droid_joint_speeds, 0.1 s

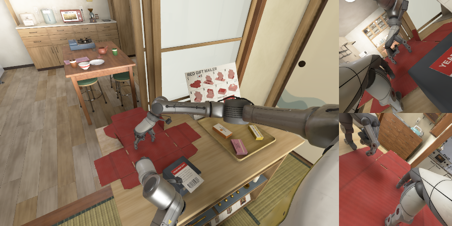R joints 59 21 -57 69 85 -60 -44, 687 25 18, 0 0 -100, 2 100 0, 55, tips 11 2 134, 15 99 135, 7 47 78, -11 44 70. L joints 9 25 -52 119 -24 -70 59, 526 95 22, 34 -4 -94, -94 9 -34, 23, tips 15 -24 122, 17 -79 124, 6 -47 81, -11 -43 72. Torso joints 705. Base. Camera 130 242 667, 66 -44 -60, -54 -84 1

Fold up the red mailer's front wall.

[0.00, 0.00, 0.00, 0.00, 0.00, 0.00, 0.00, 0.47, -0.001, -0.004, -0.012, 0.000, 0.000, 0.000, 0.000, 0.000, 0.000, 0.000, 0.000, 0.000, 0.00, 0.00, 0.00, 0.00, 0.00, 0.00, 0.00, 0.78, 0.000, 0.000, 0.000, 0.000, 0.000, 0.000, 0.000, 0.000, 0.000, 0.000, 0.000, 0.000, 0.000, 0.000, 0.000, 0.00]
